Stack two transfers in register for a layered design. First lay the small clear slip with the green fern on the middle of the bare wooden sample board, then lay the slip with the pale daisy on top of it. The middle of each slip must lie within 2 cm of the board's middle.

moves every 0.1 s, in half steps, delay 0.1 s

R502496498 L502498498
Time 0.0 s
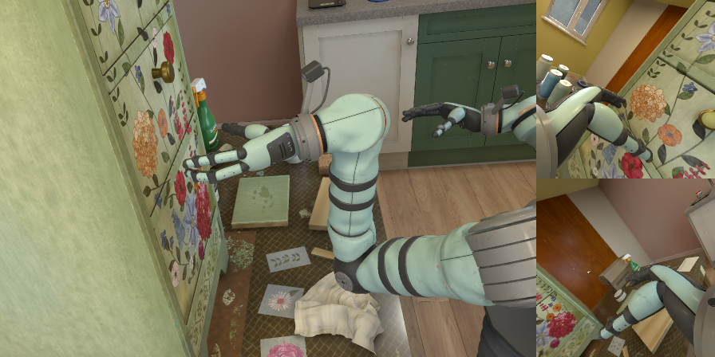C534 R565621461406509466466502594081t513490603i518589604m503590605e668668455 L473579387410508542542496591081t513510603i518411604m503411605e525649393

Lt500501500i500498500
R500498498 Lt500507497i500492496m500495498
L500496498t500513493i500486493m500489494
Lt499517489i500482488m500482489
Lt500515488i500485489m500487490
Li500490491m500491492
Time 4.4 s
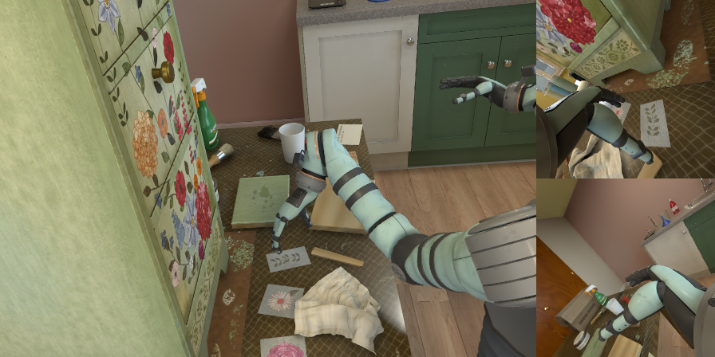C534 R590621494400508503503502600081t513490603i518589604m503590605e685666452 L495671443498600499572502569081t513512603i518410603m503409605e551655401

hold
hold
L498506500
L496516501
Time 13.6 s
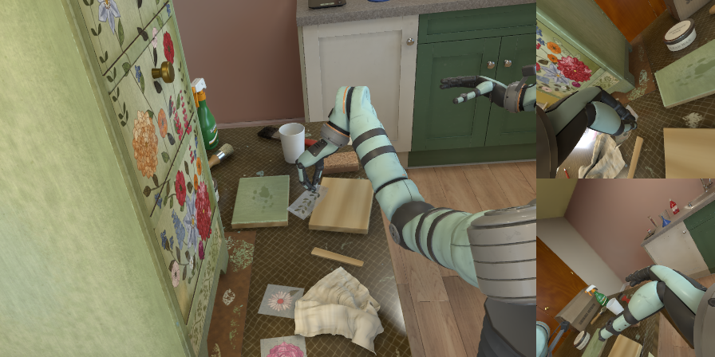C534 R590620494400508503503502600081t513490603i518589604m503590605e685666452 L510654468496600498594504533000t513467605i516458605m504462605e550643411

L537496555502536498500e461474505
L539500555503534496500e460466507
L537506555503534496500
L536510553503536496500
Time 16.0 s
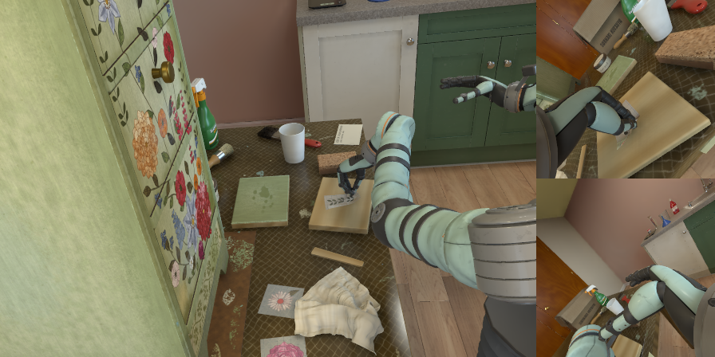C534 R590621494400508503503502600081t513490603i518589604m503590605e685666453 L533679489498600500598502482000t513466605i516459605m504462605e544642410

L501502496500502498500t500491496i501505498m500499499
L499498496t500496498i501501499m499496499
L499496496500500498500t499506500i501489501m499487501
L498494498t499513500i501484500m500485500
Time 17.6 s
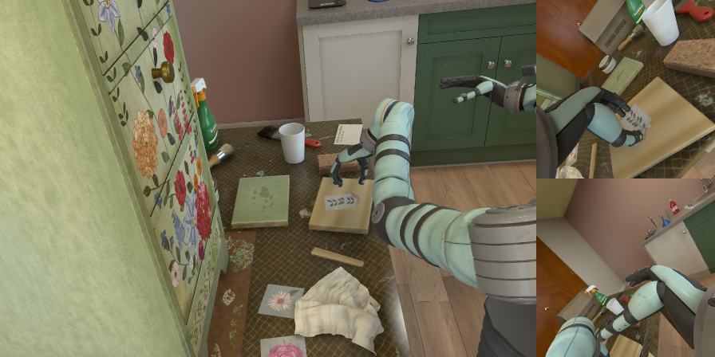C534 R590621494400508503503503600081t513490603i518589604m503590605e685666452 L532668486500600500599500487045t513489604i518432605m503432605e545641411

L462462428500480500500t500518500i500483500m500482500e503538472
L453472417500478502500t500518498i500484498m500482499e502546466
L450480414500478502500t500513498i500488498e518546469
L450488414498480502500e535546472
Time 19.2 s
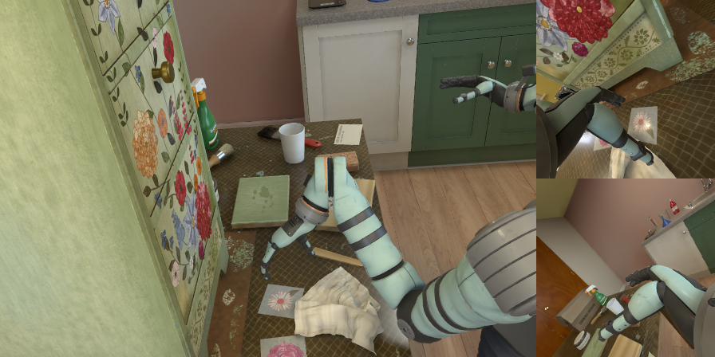C534 R590620494400509503503502600081t513490603i518589604m503590605e685666452 L490671417498600499588502548081t512513602i518409603m503409604e549670380

L488528478500496500500e495512473
L496516489
hold
hold
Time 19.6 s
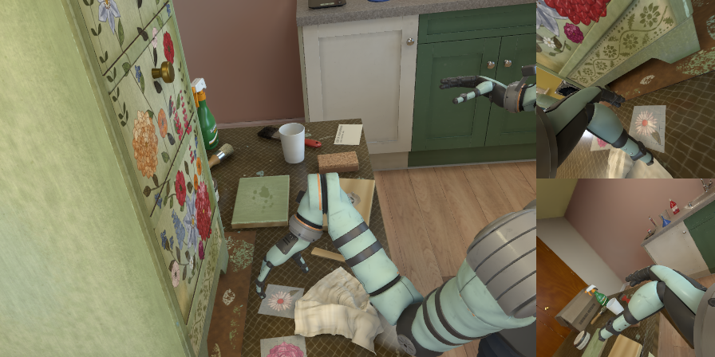C534 R590620494400509503503502600081t513490603i518589604m503590605e685666452 L489675414498600499587502550081t512513602i518409603m503409604e548672377

hold
L500498498
L500506498
L500518498
L502528498500500502500
L502532500
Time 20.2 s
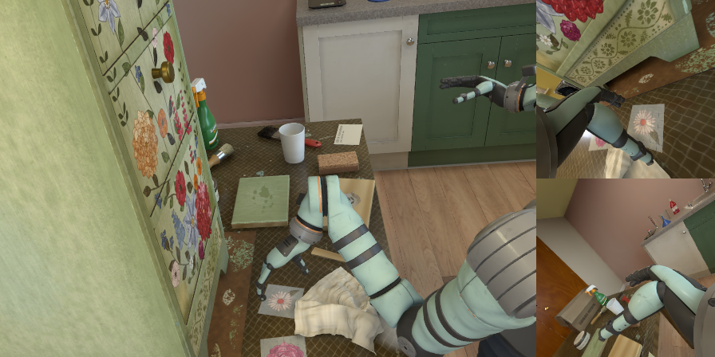C534 R590621494400508503503502600081t513490603i518589604m503590605e685666452 L489678414498600499587502550081t512513602i518409603m503409604e548673374

L500532498
L500526498
L500520498500502502500
L500518498
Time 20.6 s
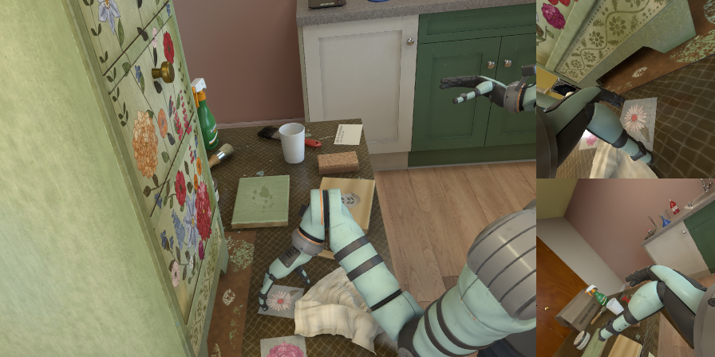C534 R590620494400509503503502600081t513490603i518589604m503590605e685666452 L489685414497600498587503550081t512513602i518409603m503409604e547675369

L500512498500500502500
hold
Lm500499500
hold
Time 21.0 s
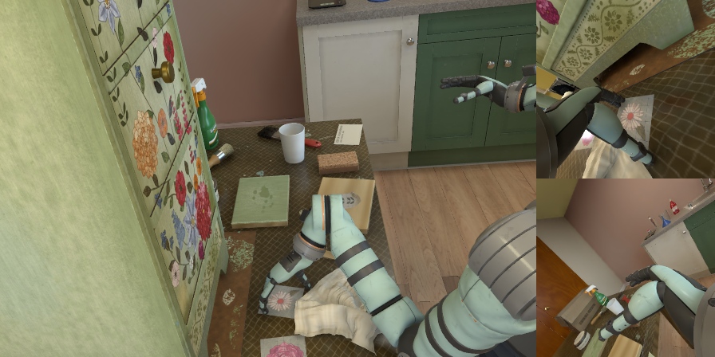C534 R590621494400508503503502600081t513490603i518589604m503590605e685666452 L489687414496600498587504549081t512514602i518409603m503409604e547675369

Lt501498500
L498504498t500496501i500502500m500501500
L495504495t500493502i500505501
L493504493t501489504i500507503m500503501
L491504492t501483505i500508503m500503501
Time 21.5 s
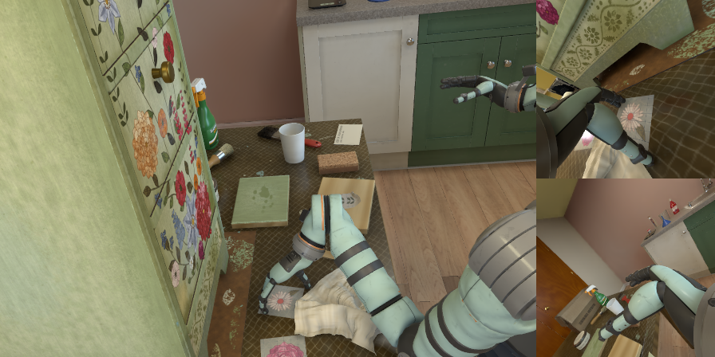C534 R590621494400508503503503600081t513490603i518589604m503590605e685666452 L488687414496600498587504549081t512514602i518413604m503410604e547675368

L487504492t501484504m500503501
L486506489t500480505i500508502m500505502
L486506489
L486508489
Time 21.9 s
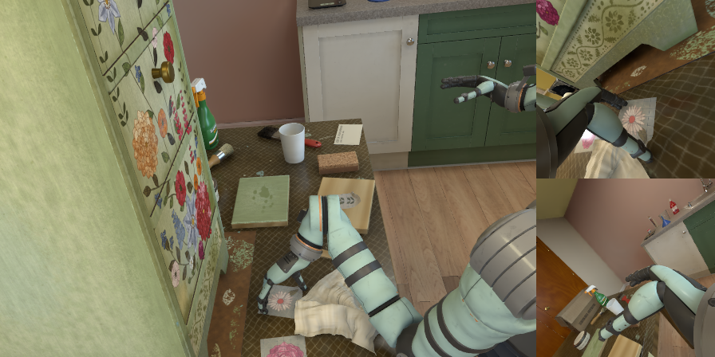C534 R590620494400508503503502600081t513490603i518589604m503590605e685666452 L487686413496600498587504549078t512509604i518420607m503417606e545674368

Lt501483503i500504500m501501500
L491508492i500503500
hold
Li500503500m500499500
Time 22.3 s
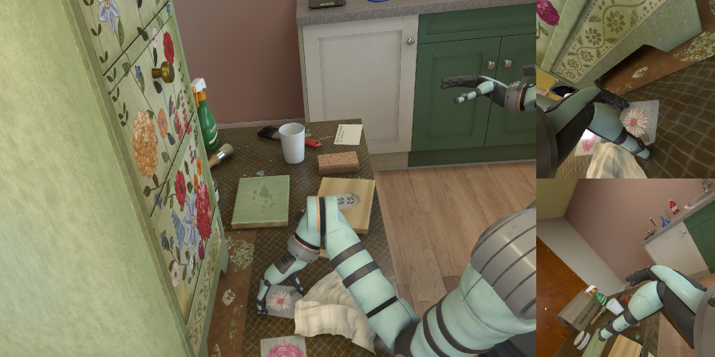C534 R590621494400508503503503600081t513490603i518589604m503590605e685666453 L486686413496600498587505549072t512507604i517424607m503421606e545674368

Lt501483502
L497510495m500501500
L501508496
L510500502t501483502i500502500e504500501
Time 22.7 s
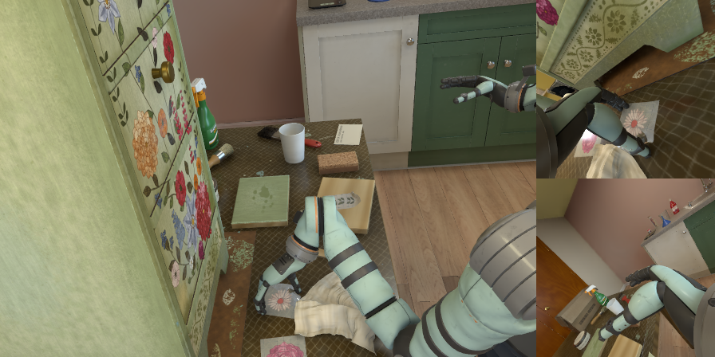C534 R590620494400508503503502600081t513490603i518589604m503590605e685666452 L486686413496600499587504549070t512505605i518425607m503420606e545674368

L517494505498500500500i500503500m500501500e511500508
L515492505500500500500t500487501e510500510
L510494502500500500500t500496500i500499499
L508496501500500498500t500496499i500501499m500502499
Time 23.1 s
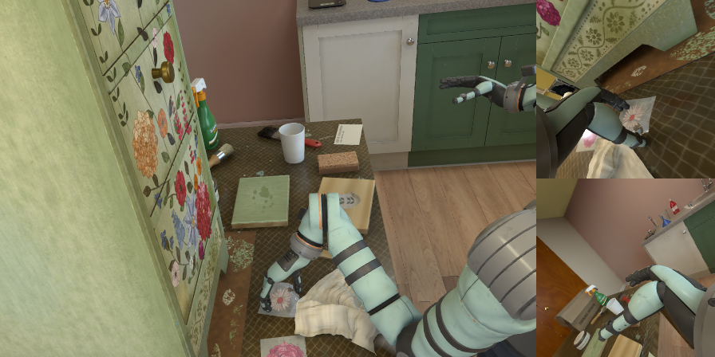C534 R590621494400509503503503600081t513490603i518589604m503590605e685666453 L488685414498600499587503549054t513491606i518428607m503421606e547675369

L508496503t500501499i500499499m500501499
L508496503t500509499i500496499m500502500
L508498503t499504499i500501499m500506500
L508498503t500496499i500508499m500512500
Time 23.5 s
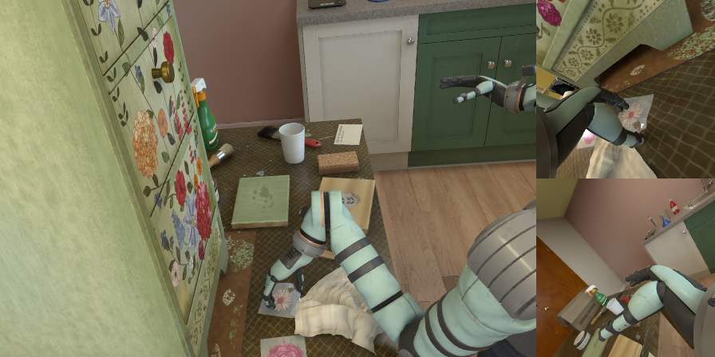C534 R590620494400508503503502600081t513490603i518589604m503590605e685666452 L490685415498600499587502549057t513494605i518426606m504422605e548674371

L508498503500500502500t500493499i500511500m500512500
L508498503t500491499i500512500m500512500
L508498503t500489500i500512500m500512500
L508498503500500502500t500490500i500512500m500512500
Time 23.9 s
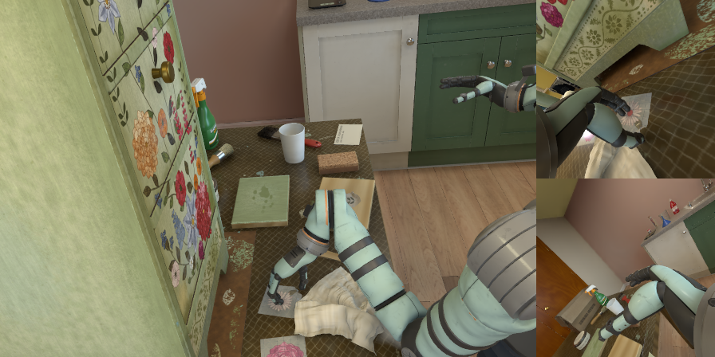C534 R590620494400508503503502600081t513490603i518589604m503590605e685666452 L492685416497600499587503549037t513487604i518438605m504437605e550674371

L510498502497500504500t500490500i500511500m500512500
L510498502497500506500t500490500i500505500m500505500
L508496503t500496500i500506500m500506500
L504498501t500496500i500506500m500505500
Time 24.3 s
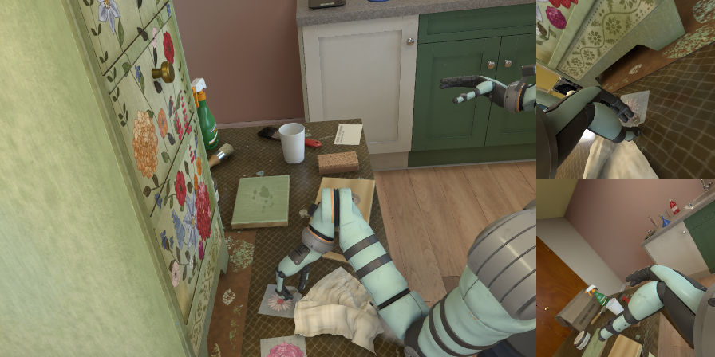C534 R590620494400508503503502600081t513490603i518589604m503590605e685666452 L493685417494600497587506549014t513475605i518449605m504448605e551675371

L504498501500500498500t500496500m500505500
L502498498t500495500i500507500m500506500
Lt500495500m500506500
Lt500495500i500506499m500506500
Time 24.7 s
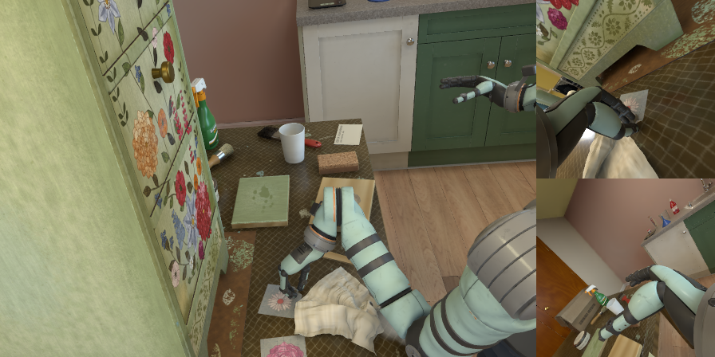C534 R590620494400508503503502600081t513490603i518589604m503590605e685666452 L494685417495600497587506549003t513471605i518456606m504455606e551675372

Lt500495500i500505499m500506500
Lt499494500i500504499
Lt499494500m500503499
Lt500492499
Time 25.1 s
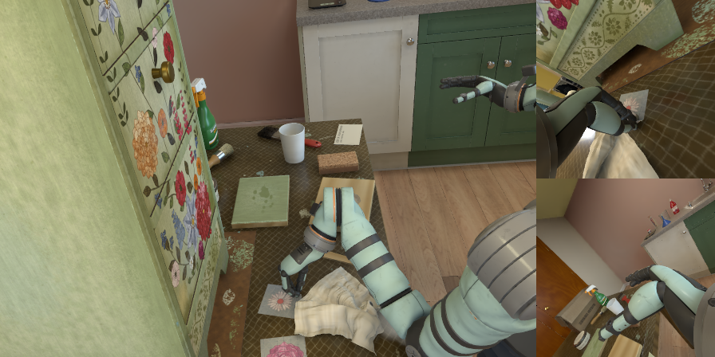C534 R590620494400508503503502600081t513490603i518589604m503590605e685666452 L494685417495600497587506549000t513468605i518459605m503460606e551675372

Lt500492499m500502499
Lt501490497i499505498m500503499
L502500500t502485495i498510496m500505498
Lt503482493i498511495m501506497
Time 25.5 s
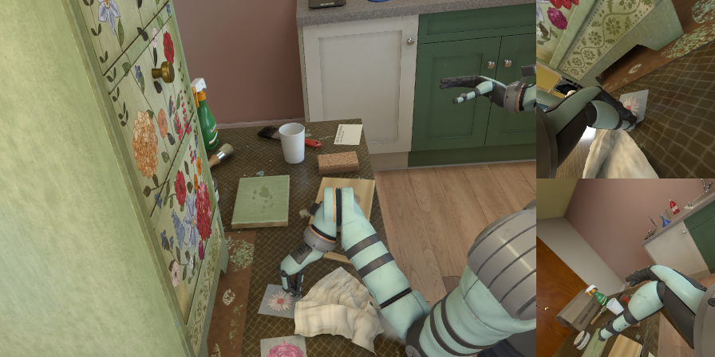C534 R590620494400508503503502600081t513490603i518589604m503590605e685666452 L494685417495600497587506549000t511465606i518460605m503461606e551675372

hold
hold
L500496498
L500488498
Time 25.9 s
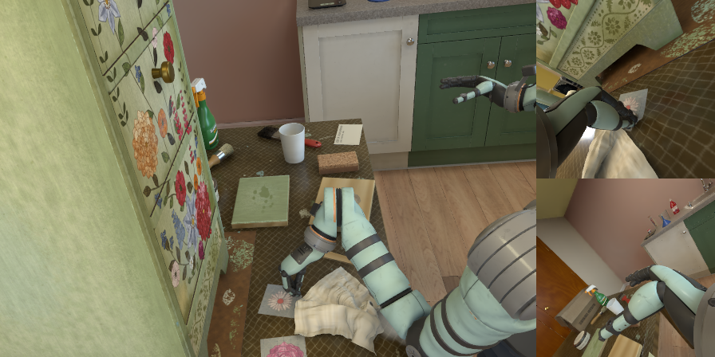C534 R590620494400508503503502600081t513490603i518589604m503590605e685666452 L494685417495600497587506549000t512462605i520462604m504461606e551675372

L500476498i496508496
L500464498
L500452498i496509496e496488526
L500438500e492484533
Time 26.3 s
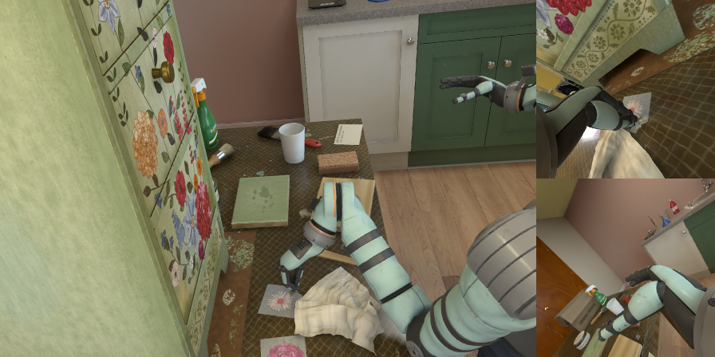C534 R590620494400508503503502600081t513490603i518589604m503590605e685666452 L494679417495600497587506549000t512461604i519461605m504462606e552673376

L502428502t501502500i499498500m499497499
L505428507i498497501
L506432511500500500500
L509446516t501500500
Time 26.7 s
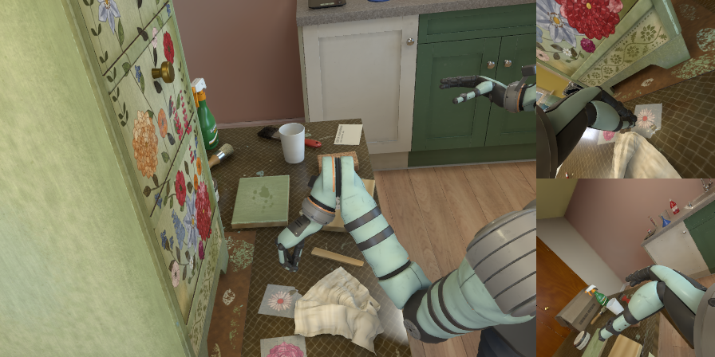C534 R590620494400508503503502600081t513490603i518589604m503590605e685666452 L495665419495600498587505549000t512463605i518459605m504459605e554667387

L509460518t501498499i499501499
L506478511i500501499
Li500502499
Lt501497499
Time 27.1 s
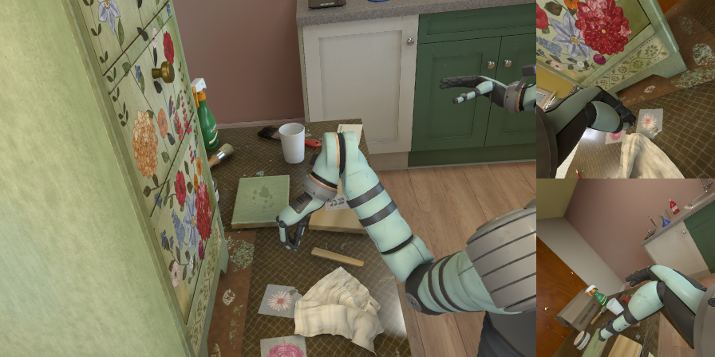C534 R590621494400508503503503600081t513490603i518589604m503590605e685666452 L496658422495600497587505549000t511462604i518457605m503459605e555664392

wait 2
Lt501498499
L497500495t500503500i500498501m499496501
L493506493t500522503i502480503m499478504
L490512488t500542501i504462501m498464503
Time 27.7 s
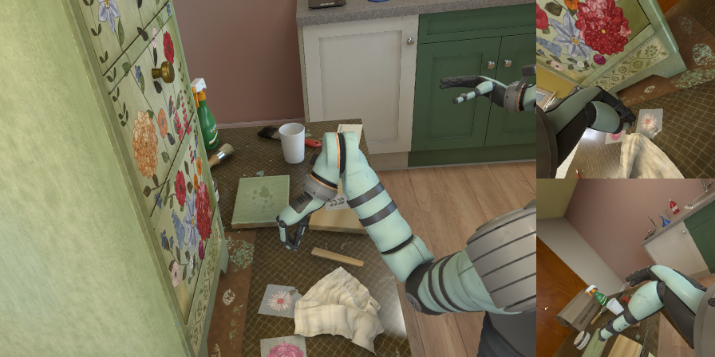C534 R590621494400508503503502600081t513490603i518589604m503590605e685666452 L496658422495600497587505549000t511463604i519456606m503457605e555665391

L488518486500500498500t500545499i501460498m500459500
L486520485i499469495
L486522485t501516497i497484496m501484497e480514472
L486524485502500500500t501505499m501494498e479514470
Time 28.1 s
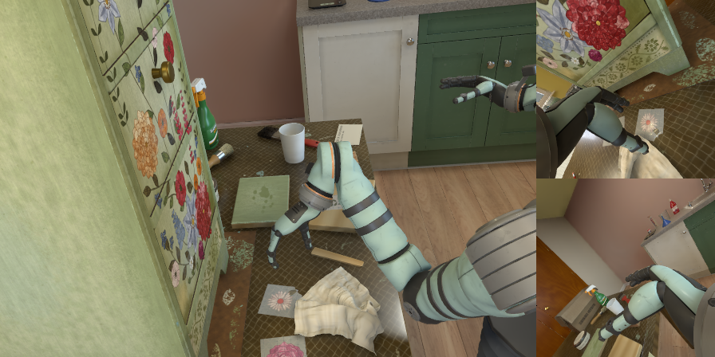C534 R590620494400508503503502600081t513490603i518589604m503590605e685666452 L493663419496600497587505549080t511508604i520416606m502415607e552667387

L486524485e484512473
L490524488e488510476
L490526488i499500500
L490526488500500498500
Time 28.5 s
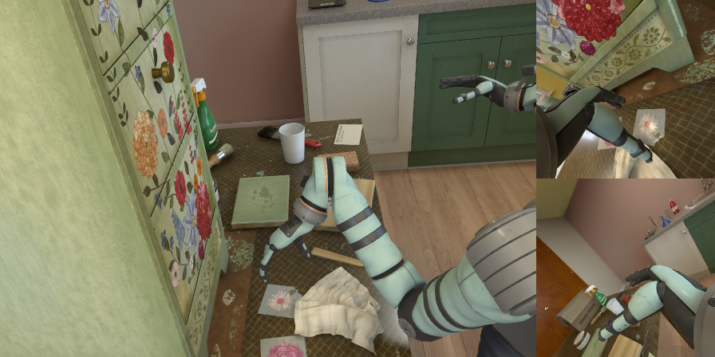C534 R590620494400509503503502600081t513490603i518589604m503590605e685666452 L490669417496600498587505549081t512510603i518411604m503411606e549670380

L491526490
L493526493
L493526493
L495528493
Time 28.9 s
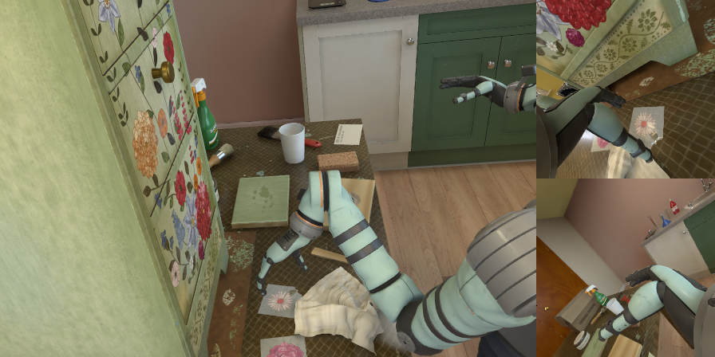C534 R590621494400509503503502600081t513490603i518589604m503590605e685666452 L488676415497600498587504549081t512510603i517412604m503411606e548672376

L497528493
L497524495
L499522496502500498500
L500518498
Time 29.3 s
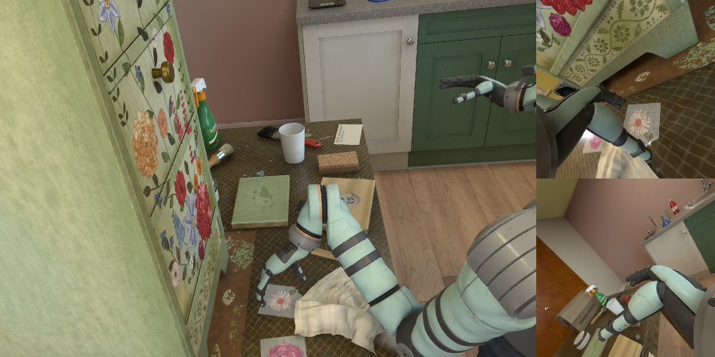C534 R590620494400509503503502600081t513490603i518589604m503590605e685666452 L487682414497600498587504549081t512510603i517412604m503411606e547674372

L500512498
L500512498500500502500
L500514498497500504500
L500512498
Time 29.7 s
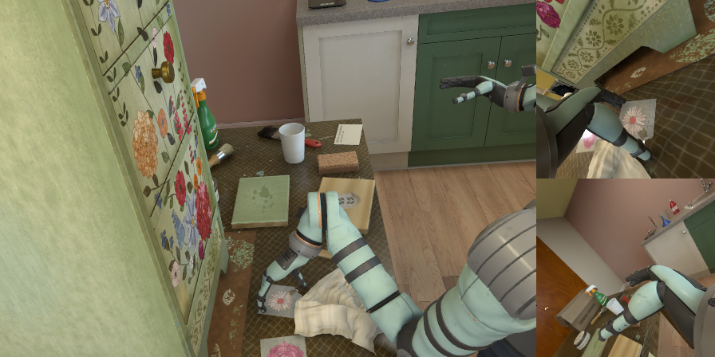C534 R590620494400509503503502600081t513490603i518589604m503590605e685666452 L487686414497600498587504549081t512510603i517412604m503411606e547674369

hold
Lt501498501
Lm500501500
hold
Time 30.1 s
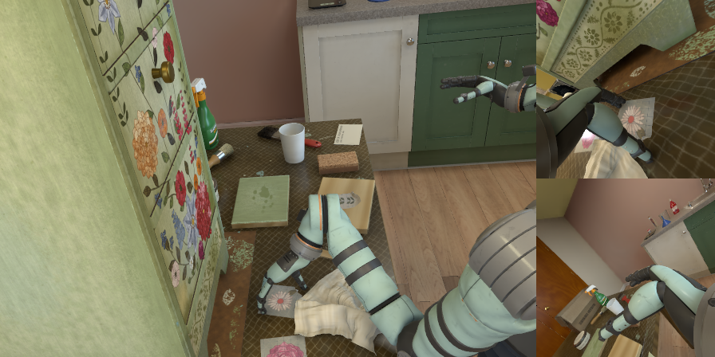C534 R590621494400508503503502600081t513490603i518589604m503590605e685666452 L487686414496600498587504549081t512511603i517412604m503411605e547674369

L498506498500500502500t500495502i500504501m500505500
L495506495i500503501m500501500
L493506495t500488503i500506502m500503501
L491506492t500482504i500508502m500505501
L489506492i500508502
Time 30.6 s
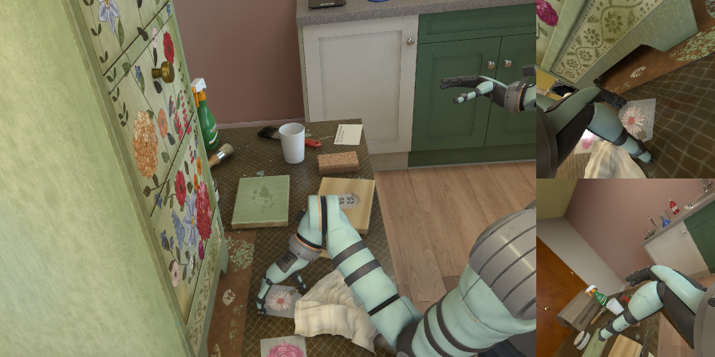C534 R590621494400508503503503600081t513490603i518589604m503590605e685666452 L487686414496600498587505549081t512512603i517416606m503414605e546674369

L488506490
L489506492
L491508492t501483503i500504500m500502500
Lt501483503i500503500
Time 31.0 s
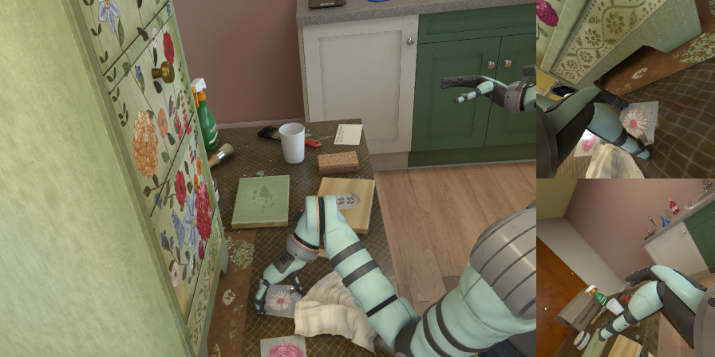C534 R590621494400508503503503600081t513490603i518589604m503590605e685666452 L485686413496600498587505549075t511508604i517423607m503418606e545674368

hold
L497508495t501482503i500503500m500502500
L495508495
L491508492
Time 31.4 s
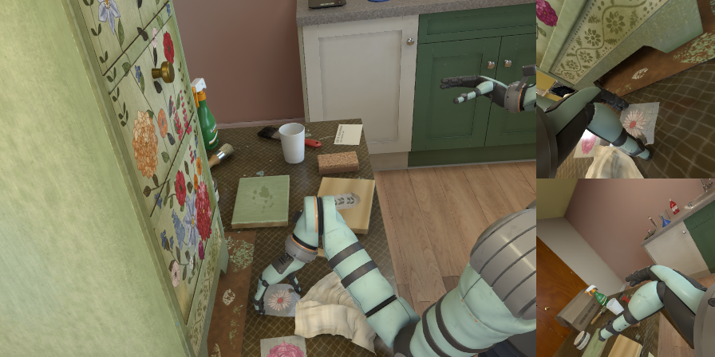C534 R590621494400508503503503600081t513490603i518589604m503590605e685666452 L485686413496600498587504549074t512508604i517423607m503419606e545674368

L491508492i500503500
Lt501482502m500501500
Li500502500
hold
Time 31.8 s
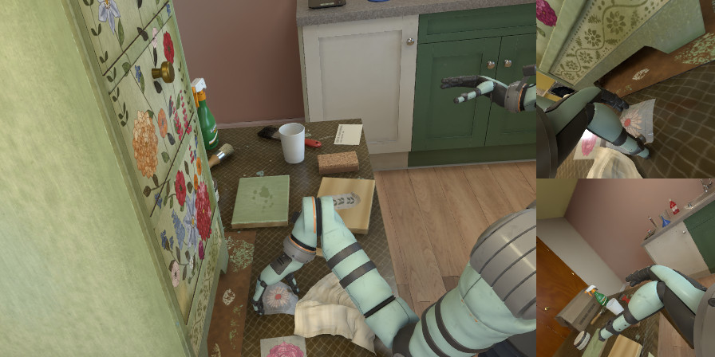C534 R590620494400508503503502600081t513490603i518589604m503590605e685666452 L484686412496600498587504549070t512506604i517426607m503421606e544674368

Lm500501500
Lt501483502i500502500
L497510495
Lt501484501
Lm500501500
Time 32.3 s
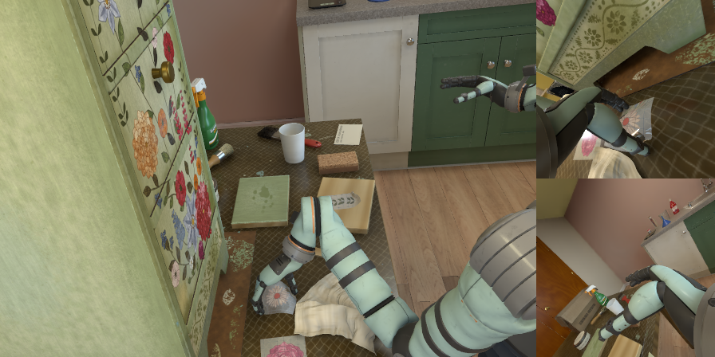C534 R590620494400508503503502600081t513490603i518589604m503590605e685666452 L484686412497600499587503549064t512502605i517428607m503422606e544674368

hold
Lt501485501i500502500
Lt501485501m500501500
L500508498i500502499
L515502505m500502499
L527496511495500505500t501486500i500502499
L521496510497500504500t500489499i500503499m500504499
